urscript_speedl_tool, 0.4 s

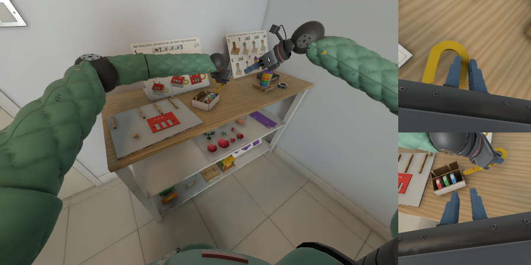R 222 208 626, -61 63 48, 62 0 78, 20. L 159 354 845, 36 71 61, 86 0 -50, 15. Base. Camera 409, 0 69 72, 100 0 0

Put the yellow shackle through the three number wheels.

speedl(in_tool([0.000, 0.000, 0.000, 0.00, 0.00, 0.00]), a=5) # right
rq_move(208) # right
speedl(in_tool([0.024, -0.001, -0.020, 0.00, 0.00, 0.00]), a=5) # left
rq_move(230) # left
set_base([0.000, 0.000, 0.000])
